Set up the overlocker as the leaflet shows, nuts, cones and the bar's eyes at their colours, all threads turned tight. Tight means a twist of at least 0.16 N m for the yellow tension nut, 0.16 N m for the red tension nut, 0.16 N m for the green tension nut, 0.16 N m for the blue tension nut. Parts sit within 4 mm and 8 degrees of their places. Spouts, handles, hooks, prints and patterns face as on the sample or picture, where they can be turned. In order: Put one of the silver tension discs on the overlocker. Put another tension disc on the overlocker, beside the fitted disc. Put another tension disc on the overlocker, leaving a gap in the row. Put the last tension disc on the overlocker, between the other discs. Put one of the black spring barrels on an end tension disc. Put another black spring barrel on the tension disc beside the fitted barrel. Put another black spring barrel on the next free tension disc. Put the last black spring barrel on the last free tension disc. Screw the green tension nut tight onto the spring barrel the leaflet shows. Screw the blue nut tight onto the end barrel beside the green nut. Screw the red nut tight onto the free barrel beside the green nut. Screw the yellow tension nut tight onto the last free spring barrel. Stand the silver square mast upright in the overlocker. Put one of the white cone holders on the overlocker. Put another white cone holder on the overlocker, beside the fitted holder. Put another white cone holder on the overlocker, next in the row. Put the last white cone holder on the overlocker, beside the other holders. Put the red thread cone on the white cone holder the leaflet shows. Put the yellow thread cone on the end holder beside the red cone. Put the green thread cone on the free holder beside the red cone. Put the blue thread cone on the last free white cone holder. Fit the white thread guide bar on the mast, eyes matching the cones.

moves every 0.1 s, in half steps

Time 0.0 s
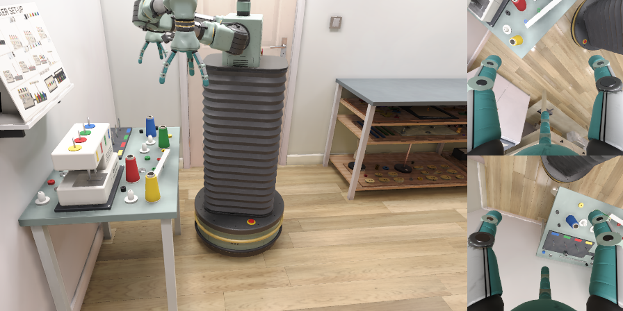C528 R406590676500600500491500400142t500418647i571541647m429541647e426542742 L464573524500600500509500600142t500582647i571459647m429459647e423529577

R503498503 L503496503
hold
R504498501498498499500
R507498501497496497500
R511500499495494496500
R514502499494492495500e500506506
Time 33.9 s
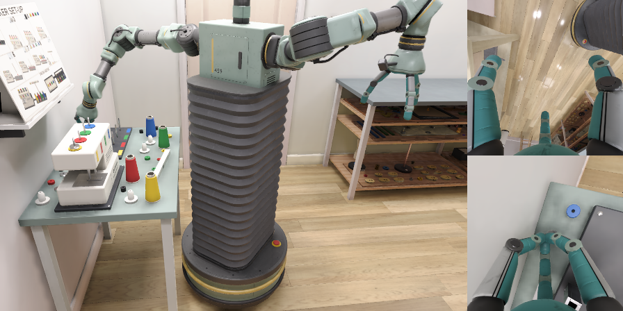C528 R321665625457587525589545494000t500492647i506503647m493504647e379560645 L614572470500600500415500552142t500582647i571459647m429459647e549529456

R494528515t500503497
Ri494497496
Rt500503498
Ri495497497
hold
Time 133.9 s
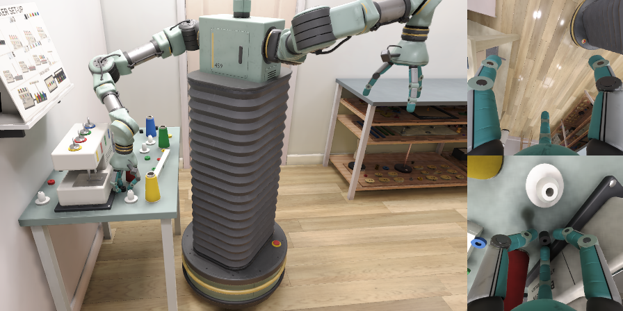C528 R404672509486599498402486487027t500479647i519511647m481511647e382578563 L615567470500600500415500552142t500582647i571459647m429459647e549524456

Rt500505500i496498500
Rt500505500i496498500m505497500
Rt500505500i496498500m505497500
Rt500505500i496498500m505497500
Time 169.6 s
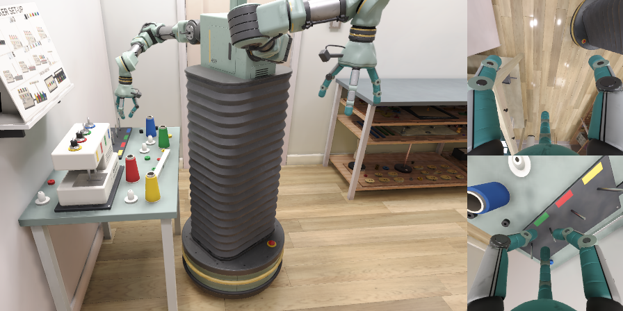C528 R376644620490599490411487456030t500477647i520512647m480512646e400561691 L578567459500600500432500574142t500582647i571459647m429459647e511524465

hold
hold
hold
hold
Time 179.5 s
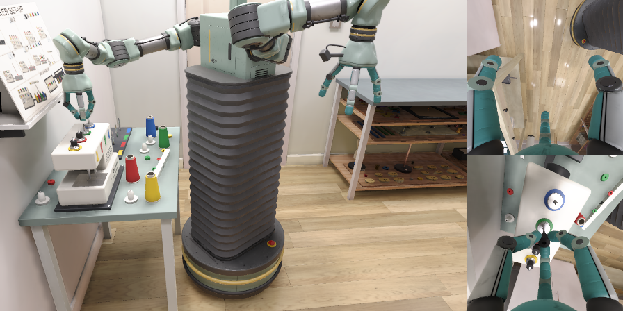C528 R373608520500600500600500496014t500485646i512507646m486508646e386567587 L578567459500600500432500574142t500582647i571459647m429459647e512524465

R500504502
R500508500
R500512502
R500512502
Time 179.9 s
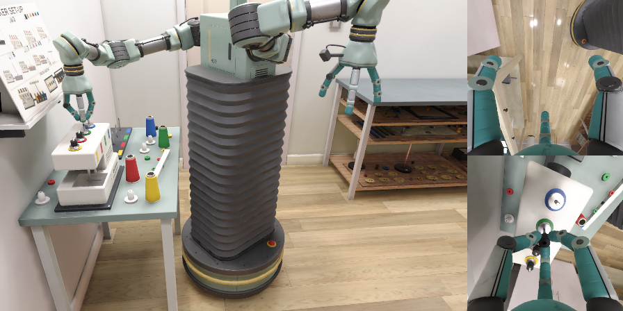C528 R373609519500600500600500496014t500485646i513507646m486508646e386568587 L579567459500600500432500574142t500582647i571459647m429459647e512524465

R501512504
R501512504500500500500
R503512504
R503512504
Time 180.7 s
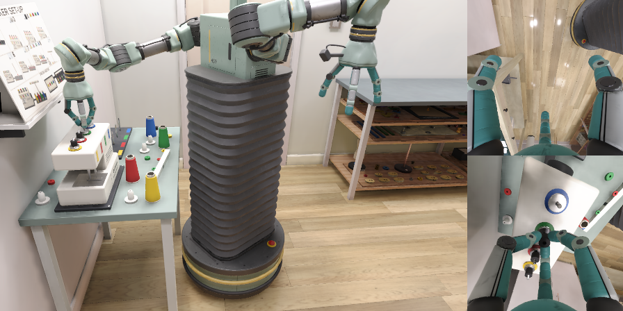C528 R373614519500600500600500496014t500485646i513507646m486508646e387572587 L579567459500600500432500574142t500582647i571459647m429459647e512524465

R501512504
R501512504
R501512504
R501512504
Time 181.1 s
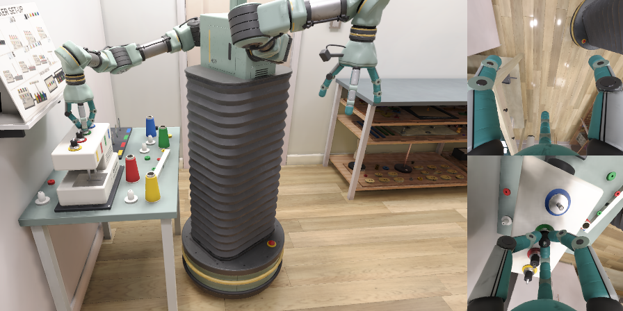C528 R373616519500600500600500496014t500485646i513507646m486508646e388573587 L579567459500600500432500574142t500582647i571459647m429459647e512524465

R503512504
R501510504
hold
R501498504t500510496i492495497m508493496
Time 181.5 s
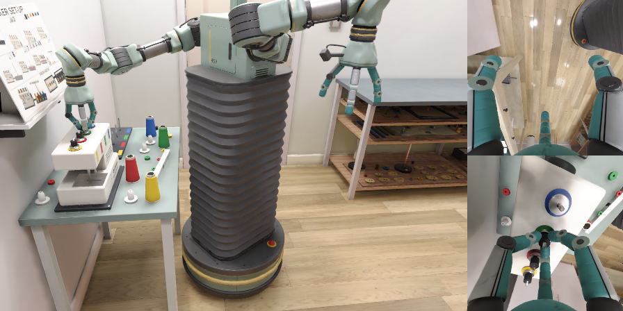C528 R373617519500600499600500496014t500485646i513506646m486508646e388574587 L579567459500600500432500574142t500582647i571459647m429459647e511524465

hold
Rt500509496
hold
hold
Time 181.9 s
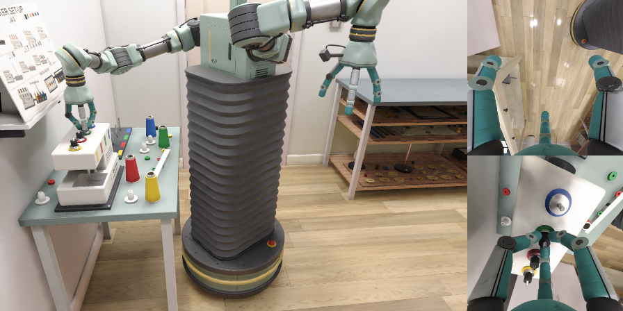C528 R373617519500600500600500496014t500485646i512507646m486508646e388574587 L578567459500600500432500574142t500582647i571459647m429459647e511524465

hold
Rt500505498i496496498m505495498
Rt500501500i499499500m501499500
Rt500499500i501501500m499501500
Rt500498500i502501500m498502500
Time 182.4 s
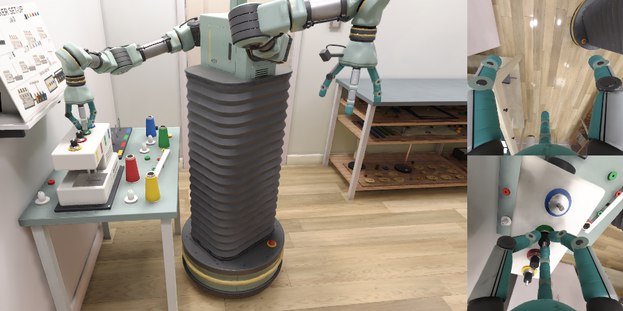C528 R373617519500600500600500496016t500483647i512508647m484509647e388574587 L579567459500600500432500574142t500582647i571459647m429459647e511524465

Rt500497499i504502499m497502499
Rt500495500i507504500m495503500
Rt500495500i506503500m496502500
Rm498501500
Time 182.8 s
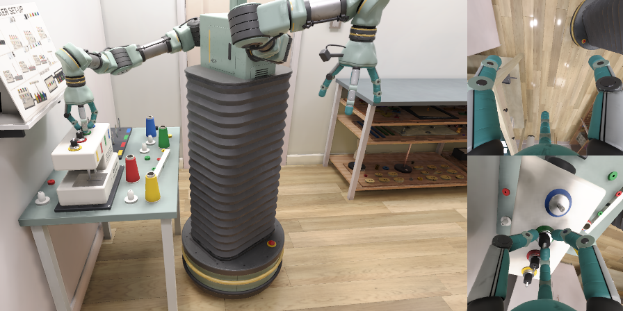C528 R373618519500600500600500496027t500478647i518511646m480511647e388574587 L578567459500600500432500574142t500582647i571459647m429459647e511524465

hold
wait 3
R500476502t500499500i501500500m499500500
R503456504
R505442509
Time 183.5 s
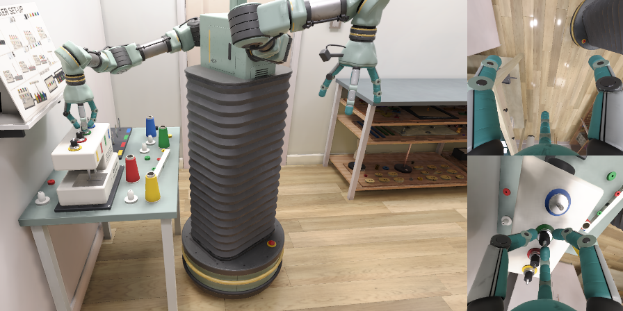C528 R373615519500600500600500496029t500477647i520511647m480511646e387572587 L578567459500600500432500574142t500582647i571459647m429459647e512524465

R513442520
R529450549500500502500
R544462577500498502500
R556484602
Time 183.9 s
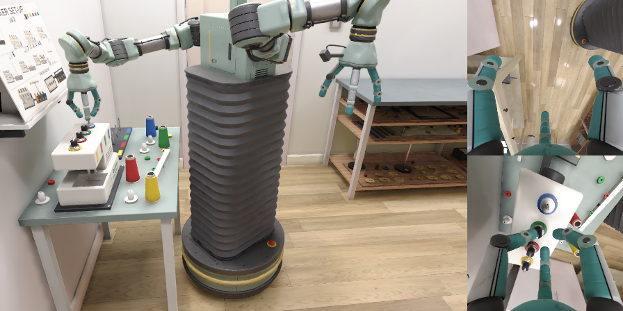C528 R377607525499600500600501496030t500477647i520511647m480511646e383566593 L579567459500600500432500574142t500582647i571459647m429459647e512524465

R556506616
R550530622e476528608
R543548623499500496500
R534564621
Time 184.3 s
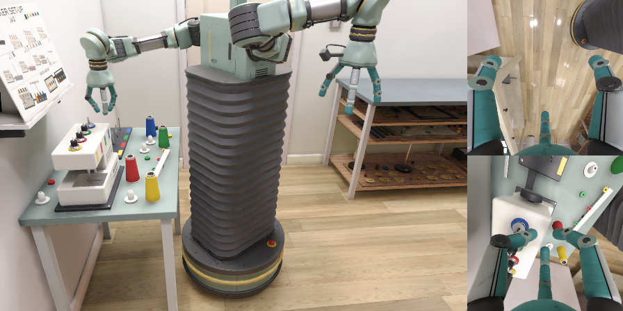C528 R385610544498600499600502497030t500477647i520511647m480511646e378569612 L579567459500600500432500574142t500582647i571459647m429459647e512524465

R525570612
R514568591502500498500
R505558566502502500500
R499538536
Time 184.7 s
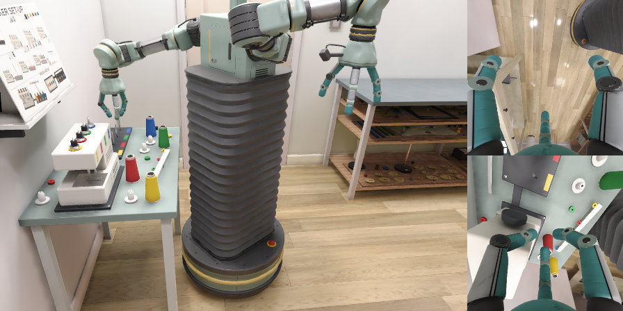C528 R388621559500600499600500496030t500477647i520511647m480511646e379577628 L578567460500600500432500574142t500582647i571459647m429459647e512524465

R498518516
hold
hold
hold
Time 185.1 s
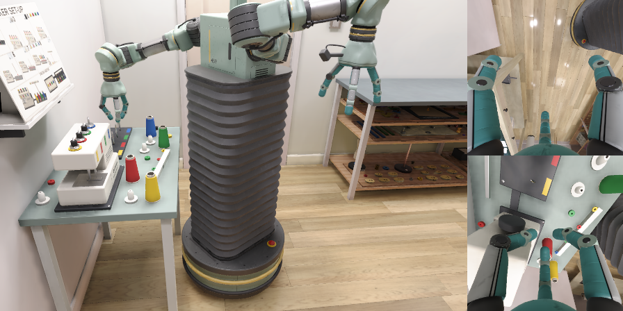C528 R387624561499600500600501496030t500477647i520511647m480511646e379579630 L578567459500600500432500574142t500582647i571459647m429459647e511524465

hold
hold
hold
R502498500
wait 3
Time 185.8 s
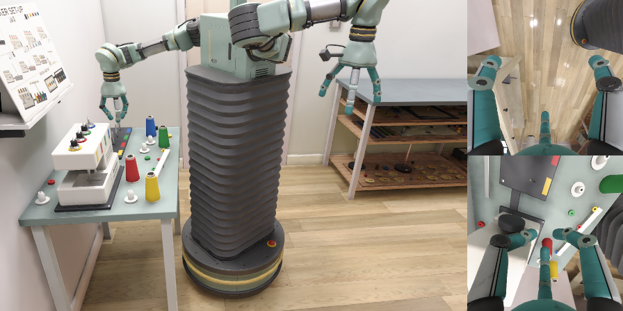C528 R388624561499600500600501496030t500477647i520511647m480511646e379579630 L578567459500600500432500574142t500582647i571459647m429459647e511524465

hold
Re505516493
Re511530490
Re519548487
Re520548485
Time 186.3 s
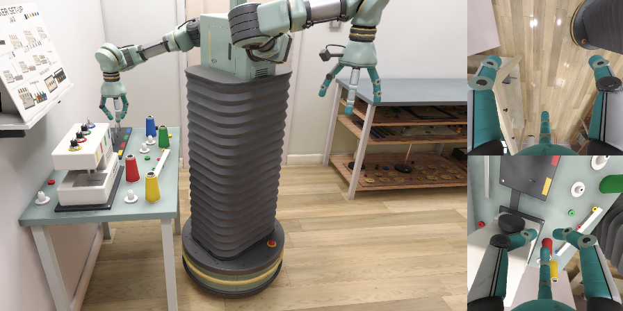C528 R388624561499600500600501496030t500477647i520511647m480511646e380582629 L578567459500600500432500574142t500582647i571459647m429459647e511524465

Re522548483
hold
hold
R500498502500500500500
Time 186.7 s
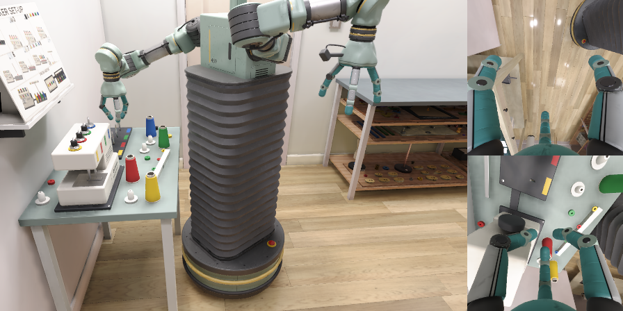C528 R388624561499600500600501496030t500477647i520511647m480511646e383588627 L578567459500600500432500574142t500582647i571459647m429459647e511524465

hold
hold
R501502522500506500500
R502506546500512500500e498494545
R505514582500522500500e497484585
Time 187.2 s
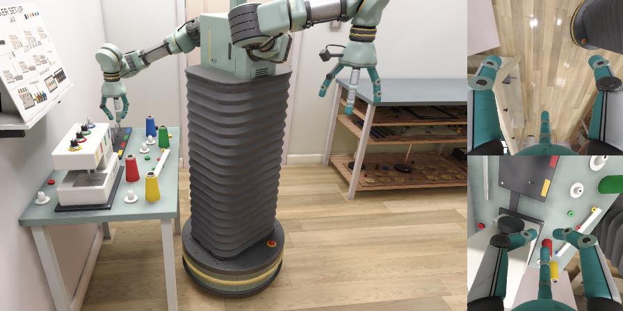C528 R388624563500600500600500493030t500477647i520511647m480511646e383588630 L578567459500600500432500574142t500582647i571459647m429459647e511524465

R506520606500528498500e503484613
R507526626500534498500
R507526632500536498500
R508526636500538498500
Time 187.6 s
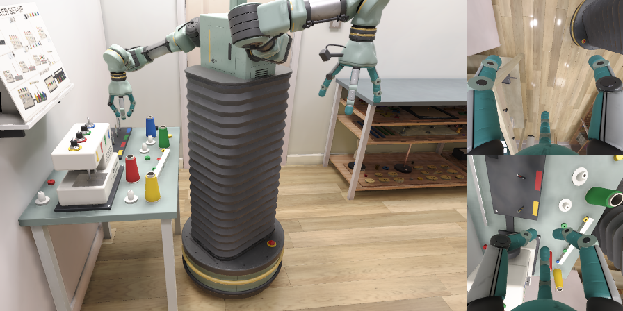C528 R389628582500600500597500476030t500477647i520511647m480511646e385586650 L578567460500600500432500574142t500582647i571459647m429459647e512524465

R508526636500538498500
R508528636500538498500
R508528636500538498500
R508528636502538498500
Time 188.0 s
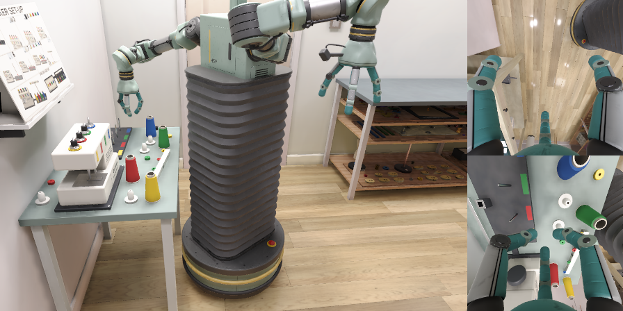C528 R390633604501600499589498455030t500477647i520511647m480511646e392579674 L578567459500600500432500574142t500582647i571459647m429459647e511524465

R508526634502538498500
R507528632502538498500
R509528626500536498500
R510532618500534500500
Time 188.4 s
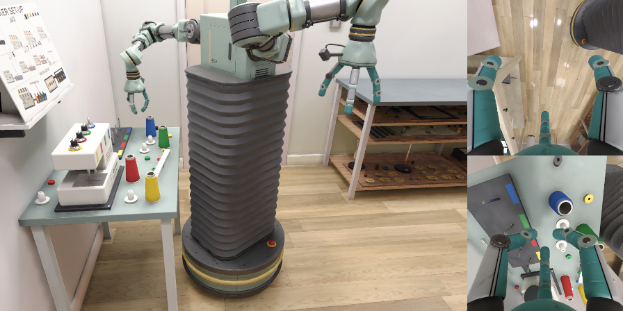C528 R391639626502600500578498437030t500477647i520511647m480511646e399555691 L578567460500600500432500574142t500582647i571459647m429459647e511524465

R510534610498532500500e506354499
R517542601498532500500e503398492
R523552596498532500500e503444494
R535566584498534500500
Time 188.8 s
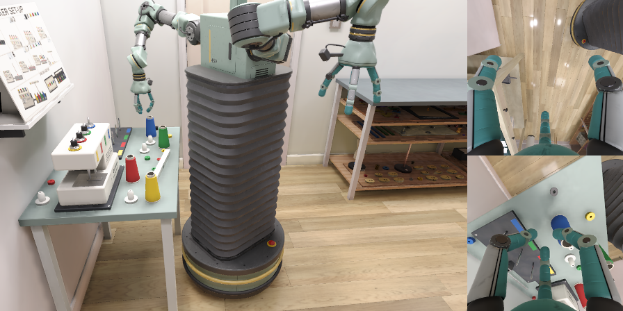C528 R393646643502600499565498424030t500477647i520511647m480511646e400535691 L578567459500600500432500574142t500582647i571459647m429459647e511524465

R544578575500532502500
R552586560502530502500
R554586545503526504500
R544574528503520504500
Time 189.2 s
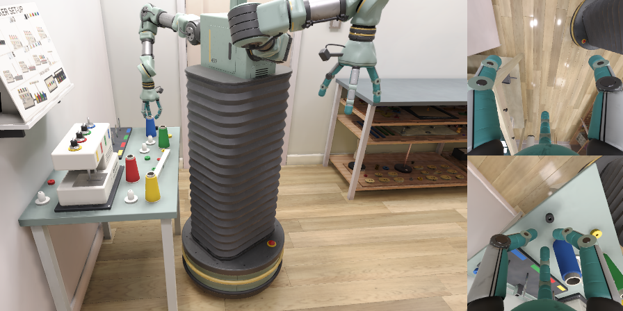C528 R400659653501600499551499414030t500477647i520511647m480511646e401541693 L578567460500600500432500574142t500582647i571459647m429459647e511524465

R528556514
R515534506502506502500
hold
hold
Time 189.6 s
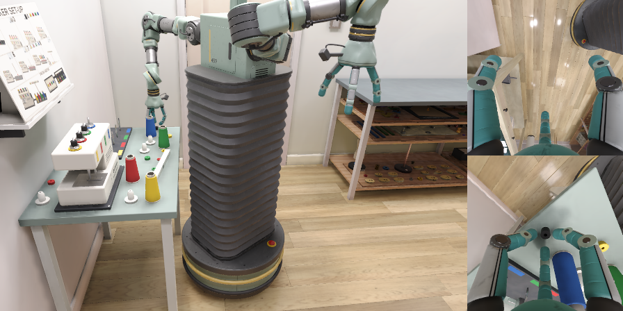C528 R404667655500600500546500411030t500477647i520511647m480511646e401549694 L578567460500600500432500574142t500582647i571459647m429459647e511524465

hold
hold
R502508500
R502520500
R502530500
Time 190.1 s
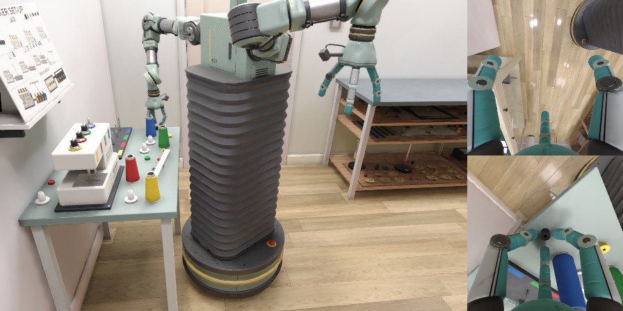C528 R404668655500600500546500411030t500477647i520511647m480511646e401551694 L578567460500600500432500574142t500582647i571459647m429459647e511524465

R504530499
R502522500
hold
hold
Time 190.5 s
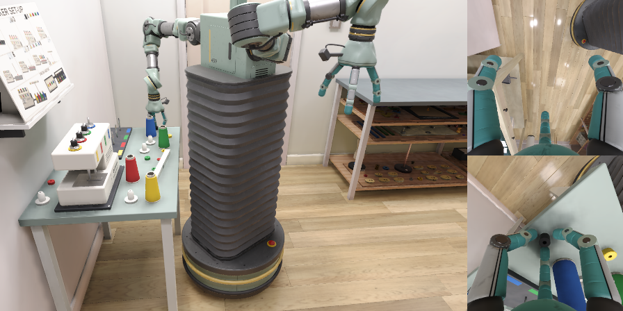C528 R404673655500600500546500411030t500477647i520511647m480511646e402555694 L578567460500600500432500574142t500582647i571459647m429459647e511524465

hold
hold
Rt500505500i496498500m504498500
hold
Rt500505500i496498500m504498500
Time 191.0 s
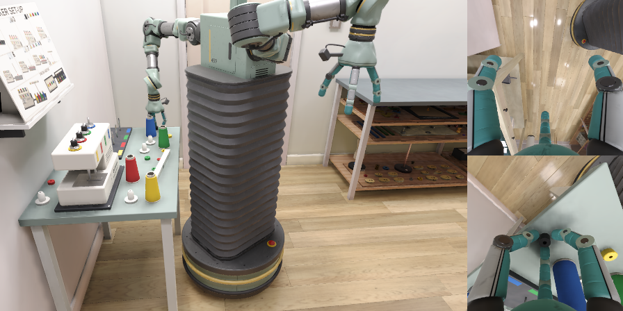C528 R404673655500600500546500411023t500481647i517510647m482510646e402555694 L578567460500600500432500574142t500582647i571459647m429459647e511524465

Rt500505500i495498500m504498500
Rt500505500i495498500m504498500
Rt500505500i495497500m504498500
Rt500501500i495497500m502499500
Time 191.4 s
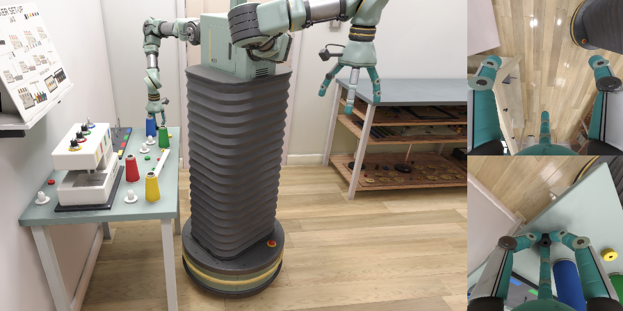C528 R404673655500600500546500411016t500485647i513508647m485509647e402555694 L578567460500600500432500574142t500582647i571459647m429459647e511524465

Rt500503498i497498498m504498498
Rt500506496i493495495m508495495
Rt500510495i489494493m512493493
hold
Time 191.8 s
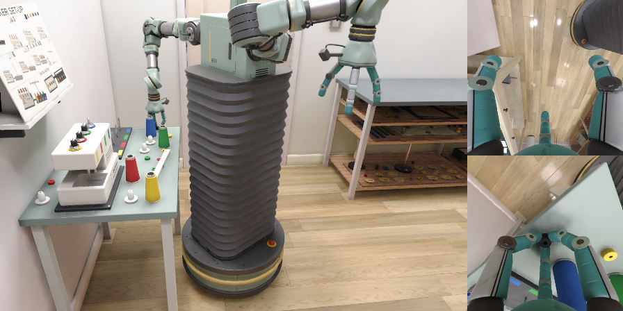C528 R404673655500600500546500411014t500486646i513507646m486508646e402555694 L578567460500600500432500574142t500582647i571459647m429459647e511524465

Rm510494495
hold
hold
R498478500500498500500
R494456499498496498500
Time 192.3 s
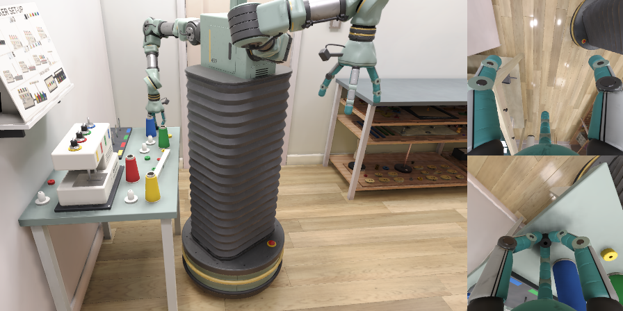C528 R404672655500600500546500411014t500486646i513507646m486508646e402555694 L578567460500600500432500574142t500582647i571459647m429459647e511524465

R479430491498490498500
R465414478497484496500
R450404460497478496500
R447402447497474496500
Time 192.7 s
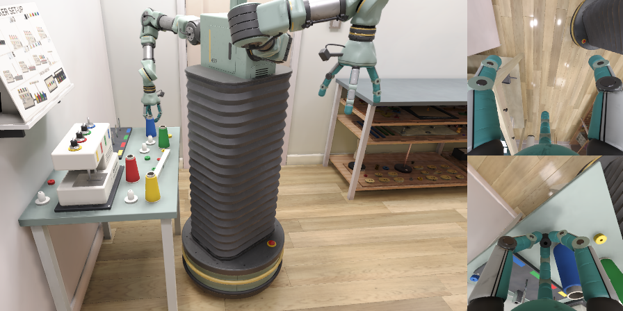C528 R399660652501600499553499415014t500486646i513507646m486508646e401544693 L578567460500600500432500574142t500582647i571459647m429459647e511524465

R447408432498472498500
R453416421498472498500
R460426412500472498500
R467434405500472500500
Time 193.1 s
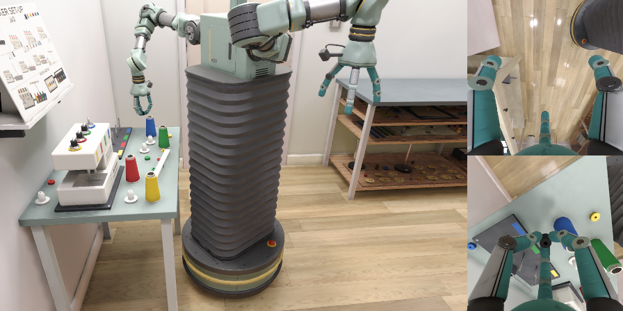C528 R390646640503600499565497424014t500486646i513507646m486508646e400540692 L578567459500600500432500574142t500582647i571459647m429459647e511524465

R474440395500472500500
R477442386500472502500
R478442378500472502500e479682450
R477440372500470502500
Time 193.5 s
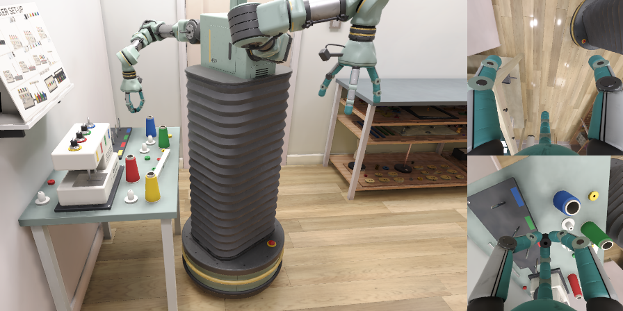C528 R386637622503600499576497435014t500486646i513507646m486508646e399562690 L578567460500600500432500574142t500582647i571459647m429459647e511524465

R476440368500468502500
R478440364501466504500
R478440364501468504500
R478440364501468504500
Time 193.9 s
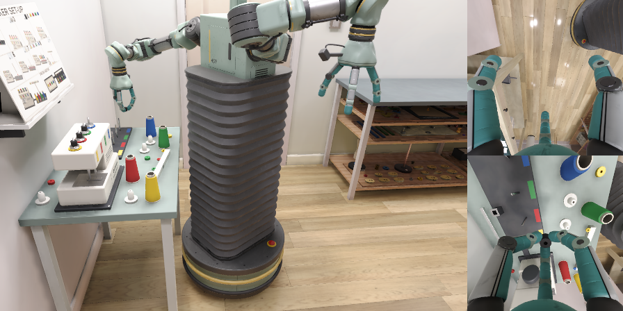C528 R382628600502600500587498450014t500486646i513507646m486508646e389579669 L578567459500600500432500574142t500582647i571459647m429459647e511524465

R478440366498468502500
R478442366498468502500
R480442367498468502500
R480444365498470502500
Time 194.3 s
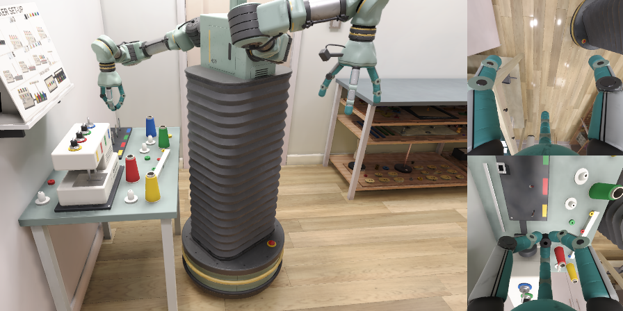C528 R378619578502600500594498467014t500486646i513507646m486508646e381579645 L578567459500600500432500574142t500582647i571459647m429459647e511524465

R480444365500470502500
R480444365500470502500e482450361
R480446365500468502500e492448360
R480450367498466502500t500507497i488495494m510493494e500444365
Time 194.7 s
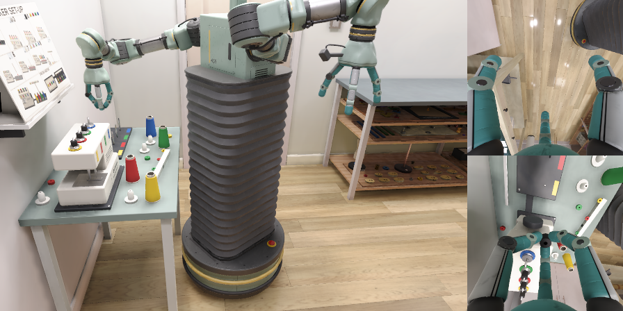C528 R375610555501600500599499483014t500486646i513507646m486508646e377571622 L578567459500600500432500574142t500582647i571459647m429459647e511524465

R482464379498466502500
R484478397498468502500
R489498429498476502500
R495512460
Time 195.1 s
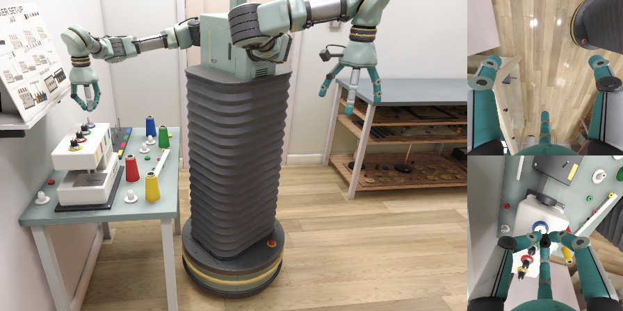C528 R372606537500600500600500502014t500486646i512508646m486507646e379567604 L579567459500600500432500574142t500582647i571459647m429459647e512524465

R498514486498494500500
hold
hold
hold
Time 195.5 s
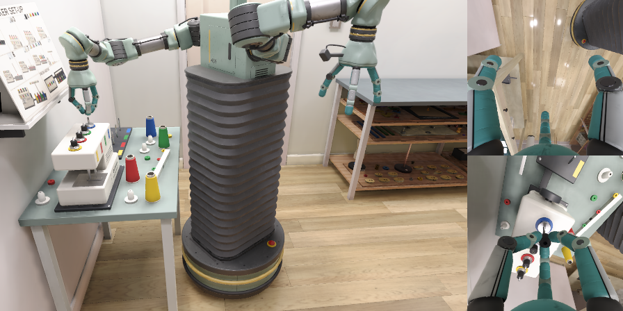C528 R371608534500600500600500504014t500486646i512508646m486507646e380569602 L578567459500600500432500574142t500582647i571459647m429459647e512524465

hold
hold
R498500502
R495504505
R495508505
